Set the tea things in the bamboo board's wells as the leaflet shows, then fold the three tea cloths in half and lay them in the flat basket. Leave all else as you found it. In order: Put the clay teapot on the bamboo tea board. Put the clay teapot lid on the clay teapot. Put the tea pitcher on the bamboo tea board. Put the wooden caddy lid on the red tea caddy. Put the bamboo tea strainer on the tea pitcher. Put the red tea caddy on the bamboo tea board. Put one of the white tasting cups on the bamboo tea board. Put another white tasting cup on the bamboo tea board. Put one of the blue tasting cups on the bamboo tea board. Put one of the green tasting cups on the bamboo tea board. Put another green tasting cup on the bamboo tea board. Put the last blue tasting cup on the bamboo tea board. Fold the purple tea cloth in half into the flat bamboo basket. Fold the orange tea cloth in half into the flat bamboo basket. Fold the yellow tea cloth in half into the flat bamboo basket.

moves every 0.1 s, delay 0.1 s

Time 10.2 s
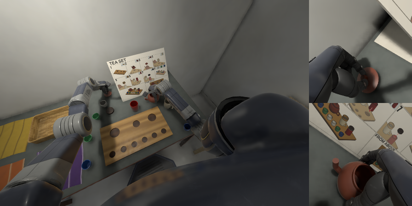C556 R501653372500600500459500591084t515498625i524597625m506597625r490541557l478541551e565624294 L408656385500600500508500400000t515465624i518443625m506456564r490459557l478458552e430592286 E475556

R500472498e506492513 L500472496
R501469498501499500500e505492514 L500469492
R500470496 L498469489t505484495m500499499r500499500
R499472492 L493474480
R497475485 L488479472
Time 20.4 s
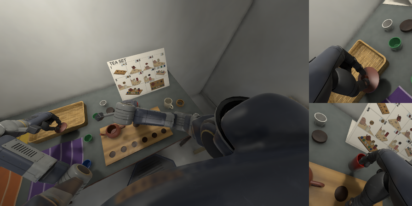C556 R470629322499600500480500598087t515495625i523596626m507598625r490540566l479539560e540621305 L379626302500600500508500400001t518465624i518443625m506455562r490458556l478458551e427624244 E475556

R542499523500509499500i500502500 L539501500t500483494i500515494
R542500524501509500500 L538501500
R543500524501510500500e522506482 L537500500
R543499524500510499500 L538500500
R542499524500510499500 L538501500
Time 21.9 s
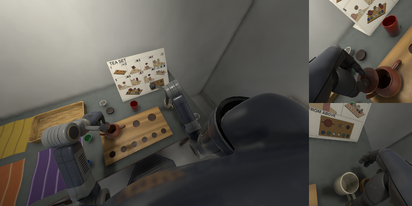C556 R528638357500600500525500597089t515495624i523598625m506598625r490540566l479539560e558629277 L437630304500600500509500400002t516466624i516442626m506455563r490458556l478458551e450631223 E475556

L507510501
L504506500
hold
hold
hold
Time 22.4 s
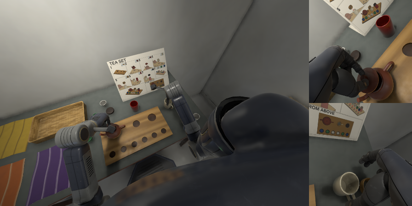C556 R528639357500600500526500597089t515495624i523598625m506598625r490540566l479539560e558630277 L440633305500600500508500400002t516466624i516442626m506455563r490457556l478459551e451631220 E475556

R499505499t500505500i500495500m500495500 L499504500
R499510499501501500500 L499508501
R500514499i501500500m500499500 L499509501
R500517500t500508501i500498500m500497500r500500499l500500499 L499508500
R500518500500500499500t499500500i500499500m500499500r500499500l500499500 L499507499
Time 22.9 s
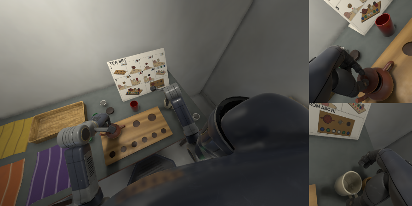C556 R528643357500600500527500596080t515500624i524595626m506595625r490540566l479539560e554631271 L440636305500600500508500400002t516466624i516442626m506455563r490457556l478459551e452631219 E475556

R500517499t500499500 L500507499
R500517499 L500506500
R500517499 L500506500
R500514499r500501500l500501500 L500505499t499493498
R500510499 L501505499
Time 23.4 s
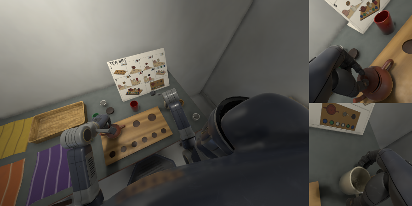C556 R528652357500600500527500596078t515501624i523593626m506593625r490540566l479538560e548631264 L439639306500600500508500400002t516466624i516442626m506455563r490457556l478459551e453631216 E475556

hold
R501502500
hold
hold
Rt500505500i500496500m500496500 Lt501495498i501506498
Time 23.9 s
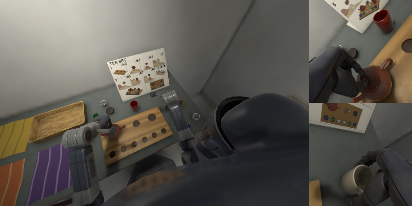C556 R528654357500600500527500596078t515500624i523593626m506593625r490540566l478539560e548631263 L440640305500600500508500400002t515466624i516442626m506455563r490457556l478459551e453631216 E475556

Rt500506500m500495500 Lt500498499i500502499
Rt500506500i500496500m500495500 Lt500501500i500499500
Rt500505500i500496500m500495500 Lt500502500i500497500
Rt500505500i500496500m500495500 L500501499t500503500i499497500
Rt500505500i500496500m500495500 Lt500504500i499496500
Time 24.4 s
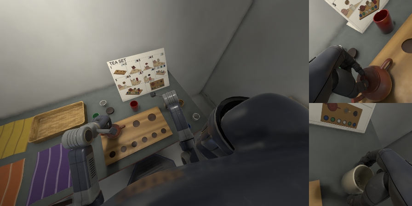C556 R528654357500600500527500596065t515508624i523588625m506587625r490540566l478539560e548631263 L440640305500600500508500400005t514468624i516440626m506455563r490457556l478459551e453631216 E475556

Rt500505500i500495500m500495500 Lt500511500i499488500m500501505r500500503l500500503
Rt500504500i500495500m500495500 L500501500t501511501i500487500m500500504r500501504l500501503
Rt500504500i500495500m500495500 Lt501509500m500500505r500502507l501502506
Rt500504500i500495500m500495500 Lm500499504l501501503
Rt500499500i500495500m500501500 Lm500501505r500499503l500500503
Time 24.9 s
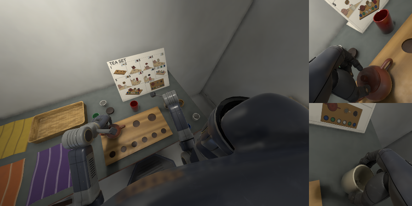C556 R528654357500600500527500596053t516513624i523581626m506580625r490540566l478539560e548631263 L440640305500600500508500400024t515480624i515426626m506455568r490459562l478460556e453631216 E475556

Rt499500500i501500500m500499500 Lm500501504r500500502l500500502
Rt500508499i500498499m500497499r500500499l501500499 Lm500501503r500500502
Rt501516498i499495499m500493498r500500497l501500497 Lr500501502
Rt501519497i499492499m500491498 Lm500500501l501500501
Rt501517498r500500497l501500497
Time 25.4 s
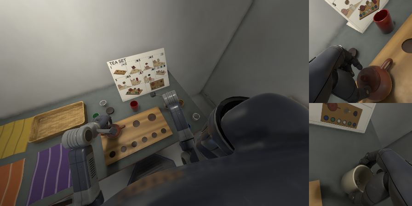C556 R528654357500600500527500596050t515514624i524579625m506579625r490540564l479539558e548631263 L440640305500600500508500400025t515481624i515425626m506456573r490459565l478461558e453631216 E475556

Rt501518497i499491499m500490498r500500497l501500498 Lr500500501
Rl500500498
Rr500500497l500500498
R500499499 L500500499
R500494499r500501497l500501498 L500496499
R500488500 L500489500
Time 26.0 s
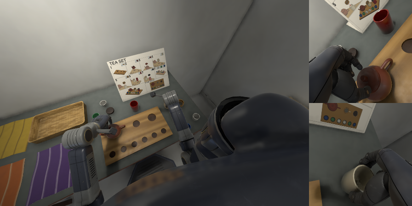C556 R528654357500600500527500596049t515515624i524579625m506579625r490540560l479540554e548631264 L440640305500600500508500400025t515481624i515425626m506456574r490460566l479460559e453631216 E475556

R500481500 L500482501499501500500
R499475499500499501500r500501498l500501498 L498477504t500504500i500496499
R496474496500497501500e518498521 L494479514500504499500t500512500i500488499
R492477493500494500500 L489485524500506499500t500520500i500480500
R488486490499490500500r499501499 L484494533500508500500t500521500i500480500
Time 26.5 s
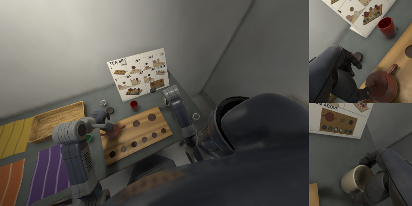C556 R526642356500600501523499597049t515515624i524579625m506579625r490542557l478541551e556630273 L438629310500600500504500400036t515488624i515418625m506456574r490460566l479460559e446631232 E475556

R483495488499487500500 L482500539500510500500
R482499487500486500500 L481503541500511500500
R482500486500486500500 L482504541501511500500
R483501486500486500500 L483507539501510500500
R482500486500486500500 L484512535501509500500
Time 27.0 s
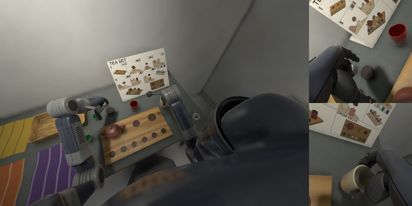C556 R517639350500600500499500600049t515515624i524579625m506579625r490542556l478541551e552631267 L428630332501600499485499401062t515506624i515401625m506456574r490460566l479460559e436625250 E475556

R482500486500486500500 L487518528501507500500
R482501486500486501500 L491523520501505501500
R482501486500487501500 L495526513501503501500
R483500487500487500500 L498526508501502500500
R482500487500486500500 L499521504
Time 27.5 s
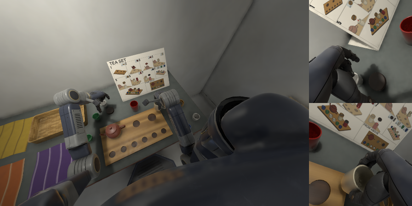C556 R507639343500600500473500596049t515515624i524579625m506579625r490542556l478541551e547631262 L422640344500600499475499403062t515506624i515401625m506456574r490460566l479460559e434622254 E475556

R483501486500486500500 L499513502500501500500
R483500486500486501500 L500506500
R482500487500486501500
R482501486500486500500
R483501486500486500500
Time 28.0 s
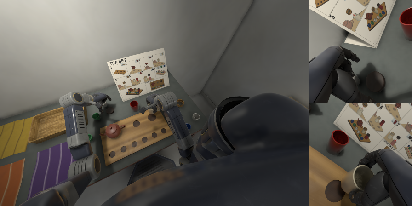C556 R497639336499600500449500586049t515515624i524579625m506579625r490542556l478541551e546631260 L422645345500600499473499404062t515506624i515401625m506456574r490460566l479460559e434623254 E475556

R483500486500486500500
R482500486500486500500
R482501487500486500500 L500501500
R483501487500486500500
R483500486500486501500
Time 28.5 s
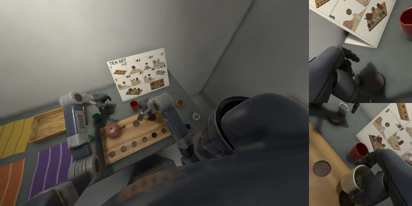C556 R488639329500600500428500569049t515515624i524579625m506579625r490542556l478541551e549631265 L422645345500600499474499404062t515506624i515401625m506456574r490460566l479460559e434623254 E475556

R482500486500487501500e514499521
R482501487500487500500e516498526
R484504488500488500500e512497523
R483507489500489501500e506498514
R484511491500492501500e502499507
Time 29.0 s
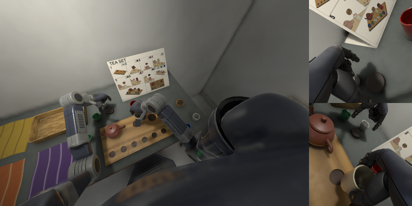C556 R478640322500600500413500550049t515515624i524579625m506579625r490542556l478541551e555630275 L422645345500600499474499404062t515506624i515401625m506456574r490460566l479460559e434623254 E475556

R487511492500495500500e499500502
R492509495500497500500
R496505497
hold
hold
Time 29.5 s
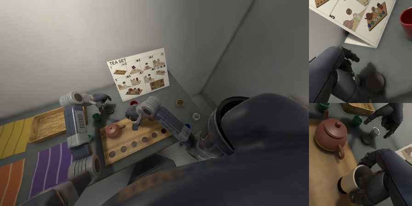C556 R473644320500600500410500543049t515515624i524579625m506579625r490542556l478541551e555630275 L422645345500600499474499404062t515506624i515401625m506456574r490460566l479460559e434623254 E475556

hold
Li500499500m500500501
Lt500501500i502497500m499500512
Lt500504500i505496500m498486535
Lt500505499i507495499m499463546
Lt500505499i506496499m501442537
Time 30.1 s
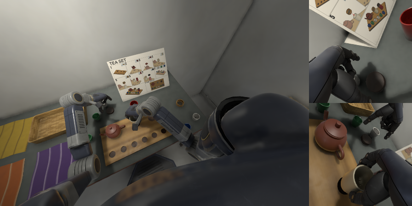C556 R473644320500600500410500543049t515515624i524579625m506579625r490542556l478541551e555630275 L422645345500600499474499404074t515509624i520396625m505444609r490460566l479460559e434623254 E475556

Lm502458517
Li502497499m501474502
Lm500488499
hold
R501503499 L501503499t500492501i500508500m500506500
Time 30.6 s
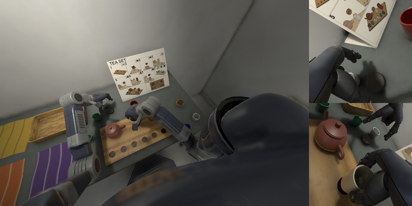C556 R473644320500600500410500543049t515515624i524579625m506579625r490542556l478541551e555630275 L422645345500600499474499404096t515512623i524396625m506394625r490460566l479460559e434623254 E475556

R501508499501499500500 L501508499t500488501i500512500m500512500
R501510499 L500513499501500501500t500492501i500510500m500512500
R501509498 L500517499t500494500m500505500
R501508499 L500519499t500495500i500502500
R500507499 L501519499t500490501i500505501m500503500r500500498l500500499
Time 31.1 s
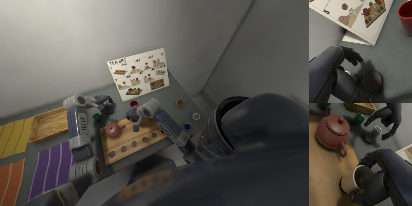C556 R473648319499600500409499542049t515515624i524579625m506579625r490542556l478541551e550631265 L422652345500600500474500404077t515500624i524408625m506407625r490460566l479460559e435624252 E475556

R500507499500500499500 L501518499t500499500i501500500m500501500r500501500l500501501
R501507499 L501516499i500498500
R501505499e495499491 L500514500r500500501
Re498500495 L500512499
L501508499
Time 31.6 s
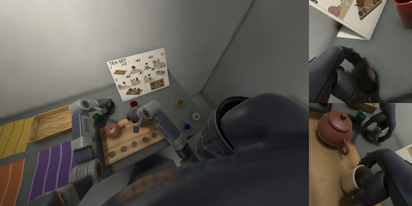C556 R473651319500600500409500542049t515515624i524579625m506579625r490542556l478541551e547631261 L422660345500600500473500404076t515498624i524408626m506408625r490460566l478461560e436625250 E475556

hold
hold
hold
R501502499t501509499i500495500m500495499 L500501499t500494500i500504500m500505500
Rt501500500i500499500m500499500
Rt500498500i500502500m500501500 Lt500494500i500504500m500505500
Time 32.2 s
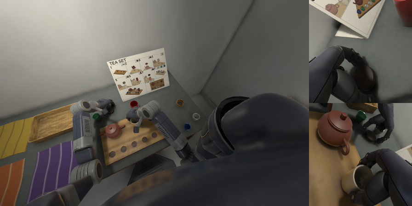C556 R473651319500600500409500542050t515515624i524579625m506579625r490542556l478541551e547631260 L422661345500600500474500404071t515496624i523410626m506410625r490460566l478461560e437625250 E475556

Rt500497500i500503500m500503500 Lt500495500i500504500m500505500
Rt500497500i500504500m500504500 Lt500495500i500504500m500505500
Rt500492500i500507500m500508500r500499502l500499501 Lt500495500i500505500m500505500
R500500499t500487500i500512500m500512500r501497503l501497503 Lt500495500i500505500m500505500
Rr500499506l501498505 Lt500496500i500505500m500505500
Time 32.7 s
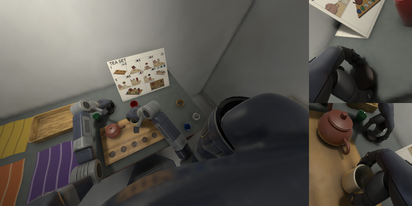C556 R473651319500600500409500542064t515508624i524586625m506586625r490542557l478541552e547631260 L422661345500600500474500404056t515488624i523416625m506418625r490460566l478461560e437625250 E475556

Rr500499504 Lt500496500i500505500m500505500
Rt500498500r500500503l500500502 Lt500501500i500505500m501500500
Rr500500502l500500502 Li500505500
Rr500500502 Lt500496500i500501500m500502500l500499499
Rr500500502 Lt501487499i500503500m500506499r500500497l501499498
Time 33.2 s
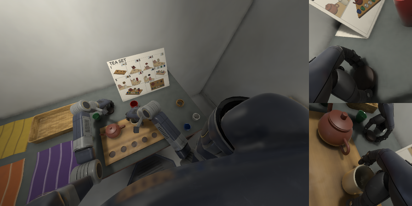C556 R473651319500600500409500542080t515499624i524594625m506594625r490540563l478539557e547631260 L422661345500600500474500404052t515488624i524422626m507420625r490460566l478461560e436625250 E475556

Rr500500502l501500502 Lt501480497i499506499m500509498l501500497
Rr500500502 Li499508499r500500497l501500497
Lt501482497i499510498m500510497r500500497
Rr500500501l500500501 Lr500500497l501500497
Lr500500497
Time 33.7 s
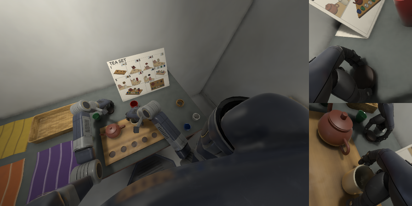C556 R473651319500600500409500542080t515499624i524594625m506594625r490540566l479539559e547631260 L422661345500600500474500404048t516485624i524422625m507422625r490460562l479461556e437625250 E475556

Li499509499m500510498r500500497l500500498
R500497500 L500497499r500499497l500500498
R500492500 L500491499
R501484500 L500483500r500499498l500499498
R501475499 L501477500
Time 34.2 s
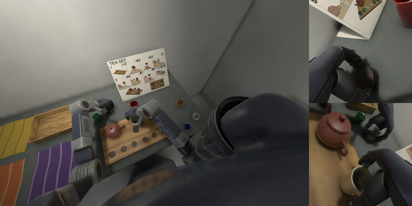C556 R473647320501600500409500542080t515499624i524594625m506594625r490540566l479539560e553631270 L422657345500600500474500404048t516485624i524422625m507422625r490459558l479460553e436625250 E475556

R502469500t500497500i500503500m500503500 L500472499
R505467502500501501500 L498471497500499500500r499499499l500499499
R514474506500504501500 L493473494
R528485513500507500500 L489475491500498500500
R539494519500509500500 L485477489500497500500r500498499l500499500
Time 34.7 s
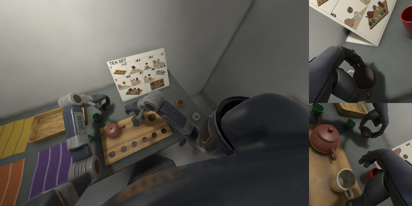C556 R480633323500600500412500548086t515496624i524597625m506597625r490540566l479539560e558628284 L419642343500600500475500403048t516485624i524422625m507422625r490458556l478459551e434623253 E475556

R543500521500511500500 L483480487500497500500
R544502522500511499500 L481483486500497500500
R545502522500511499500 L481484486500497500500
R545501522500511500500 L484486488500497500500
R546502522500511500500 L489490491500498500500
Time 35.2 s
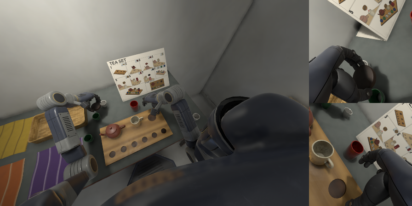C556 R503633335499600500424499565086t515496624i524597625m506597625r490540566l479539560e553631269 L409633337500600501481501402048t516485624i524422625m507422625r490457556l478458551e431622253 E475556

R546502523500511499500 L494494494
R545502523500512499500e511499505
R545501523500512499500 L500500499
R545502522500511500500 L500501500
R544502522500511500500
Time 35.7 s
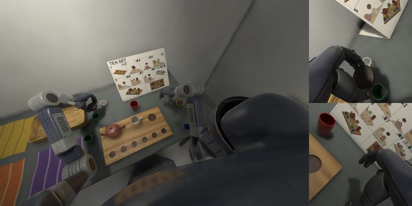C556 R528633348500600500439500579086t515496624i524597625m506597625r490540566l479539560e558630271 L408631335500600500482500402048t516485624i524422625m507422625r490457556l478458551e430622253 E475556

R544503522500511499500 L501501499500499500500
R540507521501510499500
R534514518501509500500
R526520514500507500500
R520523511500505500500
